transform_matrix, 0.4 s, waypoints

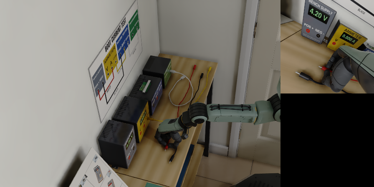R 499 252 -1, 0 14 -99, 100 1 0, 0, tips 23 42 128, 25 67 131, 8 52 88, -13 48 78. Base. Camera -58 1184 1389, 42 -58 -70, -85 -51 -8
matrix: -0.013 1.000 0.000 0.499 0.990 0.013 0.144 0.252 0.144 0.002 -0.990 -0.001; gripper: 0.000; thumb: 0.023 0.042 0.128; index: 0.025 0.067 0.131; middle: 0.008 0.052 0.088; ring: -0.013 0.048 0.078
base: 0.000 0.000 0.000

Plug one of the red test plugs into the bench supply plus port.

matrix: -0.013 1.000 0.000 0.500 0.990 0.013 0.144 0.252 0.144 0.002 -0.990 -0.002; thumb: 0.024 0.050 0.124; index: 0.026 0.058 0.126; middle: 0.008 0.052 0.082; ring: -0.013 0.048 0.073
